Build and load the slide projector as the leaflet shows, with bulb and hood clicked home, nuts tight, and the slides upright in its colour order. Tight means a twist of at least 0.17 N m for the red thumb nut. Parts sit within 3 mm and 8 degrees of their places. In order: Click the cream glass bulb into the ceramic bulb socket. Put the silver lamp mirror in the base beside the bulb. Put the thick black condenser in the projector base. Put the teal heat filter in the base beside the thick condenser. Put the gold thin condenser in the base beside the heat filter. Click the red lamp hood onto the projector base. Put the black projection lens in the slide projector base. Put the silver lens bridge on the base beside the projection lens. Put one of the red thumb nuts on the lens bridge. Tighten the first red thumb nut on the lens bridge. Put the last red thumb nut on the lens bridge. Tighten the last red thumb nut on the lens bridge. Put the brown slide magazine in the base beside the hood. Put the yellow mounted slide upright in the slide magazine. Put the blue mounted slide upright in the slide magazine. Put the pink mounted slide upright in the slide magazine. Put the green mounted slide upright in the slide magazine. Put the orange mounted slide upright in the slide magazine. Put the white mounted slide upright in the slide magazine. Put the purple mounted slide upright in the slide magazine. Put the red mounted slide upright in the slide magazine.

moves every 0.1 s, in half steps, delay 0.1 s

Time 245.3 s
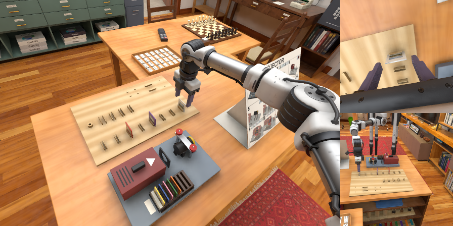C548 R523628384499600500558500419066e578561312

R500522500
R500516500
R498508499
R498504499
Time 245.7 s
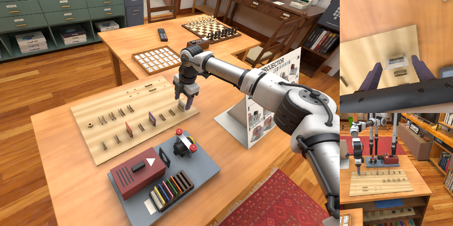C548 R523633384499600500558500419066e578563312

hold
R500500500501500498479
hold
hold
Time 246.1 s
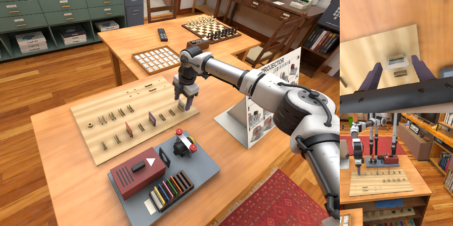C548 R523633384500600500558500419066e578564312

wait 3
R500500500500500500495
hold
hold
R500484500
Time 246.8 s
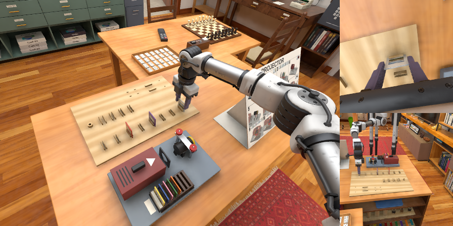C548 R523633384500600500558500419049e577563312

R501468498
R501450489
R499440477
R497434453
